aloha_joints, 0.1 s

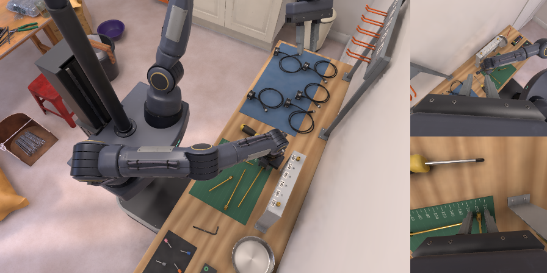R joints -27 93 27 41 -49 67 -28, 521 190 16, 0 0 -100, 100 -10 0, 27. L joints 12 10 -2 60 11 90 -65, 487 339 523, 37 -42 -83, -75 -66 0, 27. Torso joints 575. Base. Camera 523 -299 1036, -25 42 -87, 87 49 -1
[0.208, 0.170, -0.039, 1.056, 0.200, 1.567, -1.127, 0.24, -0.468, 1.624, 0.467, 0.721, -0.860, 1.169, -0.484, 0.24, 0.575, 0.000, 0.000, 0.000]

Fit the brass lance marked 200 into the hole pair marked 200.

[0.208, 0.170, -0.039, 1.055, 0.200, 1.567, -1.127, 0.24, -0.468, 1.624, 0.467, 0.721, -0.860, 1.169, -0.484, 0.00, 0.575, 0.000, 0.000, 0.000]
